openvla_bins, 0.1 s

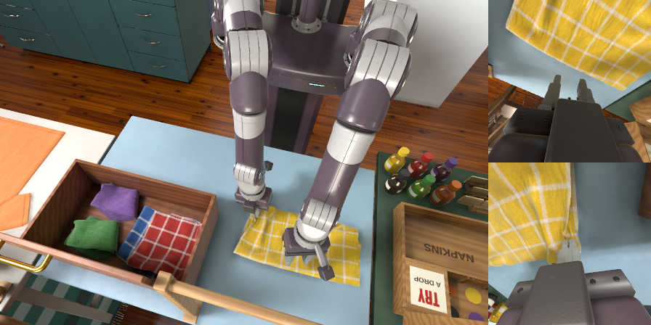R 38 149 905, 11 58 81, -94 -20 27, 2. L 133 243 748, -7 65 75, 99 -2 11, 34. Base. Camera 1657, 1 -55 -84

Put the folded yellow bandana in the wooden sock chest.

127 125 124 131 125 130 0 128 128 128 128 128 128 93 128 128 128
